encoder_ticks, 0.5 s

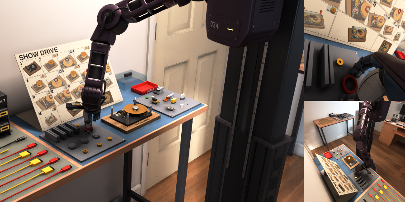R joints 57 44 -125 68 -113 64 -12, 335 -407 22, 0 -1 -100, -50 -86 1, 42, tips 12 12 104, 20 66 105, 5 67 105, -8 34 55, -18 33 50. Torso joints 914. Base. Camera 1024 763 754, -59 -69 -41, -78 63 6
2695,2553,625,2820,757,2775,1912,42,12,12,104,20,66,105,5,67,105,-8,34,55,-18,33,50,914,0,0,2048

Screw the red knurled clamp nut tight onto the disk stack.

2693,2552,625,2817,757,2773,1913,31,12,18,104,20,60,105,5,63,105,-8,34,55,-18,33,50,914,0,0,2048
